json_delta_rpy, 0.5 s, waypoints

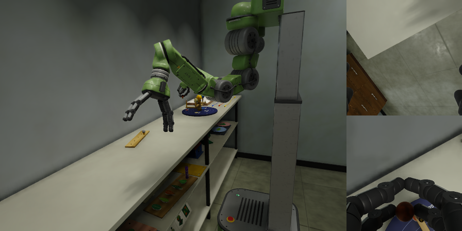R 675 -407 150, 51 -28 -81, -49 -87 0, 0, tips 19 -6 146, 18 7 146, -18 18 146, -18 -17 146. L 293 675 246, 4 49 -87, -54 -72 -44, 126, tips 18 74 147, 18 -74 147, -18 -74 147, -18 74 147. Base. Camera -82 1216 437, 45 -86 -25, -89 -45 -7

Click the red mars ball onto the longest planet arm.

{"right": {"position": {"x": 1.6, "y": -20.2, "z": 0.4}, "rotation": {"roll": -0.1, "pitch": 0.1, "yaw": -0.7}, "thumb": {"thumb_x": 0.0, "thumb_y": 2.6, "thumb_z": -1.2}, "index": {"index_x": 0.0, "index_y": -3.7, "index_z": -1.4}, "middle": {"middle_x": 0.0, "middle_y": -3.7, "middle_z": -1.1}, "ring": {"ring_x": 0.0, "ring_y": 3.8, "ring_z": -1.2}}, "left": {"position": {"x": -0.1, "y": -0.1, "z": 0.1}, "rotation": {"roll": -0.1, "pitch": 0.0, "yaw": 0.0}}}
